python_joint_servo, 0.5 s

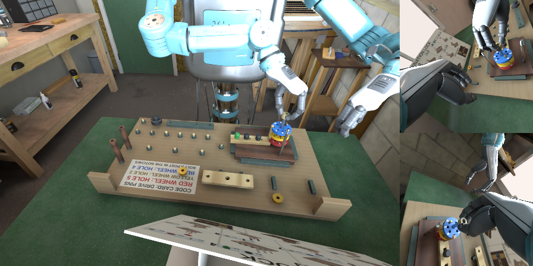R joints 75 -3 -88 90 39 -64 48, 426 177 957, 8 4 -100, 64 76 8, 10, tips 15 33 124, 24 58 125, 7 58 125. L joints 34 47 -13 99 73 -82 -31, 493 312 971, 0 0 -100, -64 77 0, 28, tips 15 -25 125, 24 -68 126, 6 -68 125. Torso joints 343. Base. Camera 925 5 1306, -74 -12 -66, -14 99 -3
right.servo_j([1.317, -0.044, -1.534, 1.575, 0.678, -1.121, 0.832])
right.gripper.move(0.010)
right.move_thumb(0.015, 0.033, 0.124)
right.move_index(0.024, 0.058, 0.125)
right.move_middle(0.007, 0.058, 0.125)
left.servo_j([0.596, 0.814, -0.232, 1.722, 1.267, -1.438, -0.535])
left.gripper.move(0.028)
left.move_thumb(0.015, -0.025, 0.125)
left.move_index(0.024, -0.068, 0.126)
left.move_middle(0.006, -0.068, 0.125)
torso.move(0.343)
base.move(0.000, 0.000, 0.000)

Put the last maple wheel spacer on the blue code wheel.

right.servo_j([1.319, -0.094, -1.591, 1.559, 0.591, -1.178, 0.854])
right.gripper.move(0.000)
right.move_thumb(0.017, 0.046, 0.120)
right.move_index(0.022, 0.051, 0.122)
right.move_middle(0.006, 0.052, 0.122)
left.gripper.move(0.027)
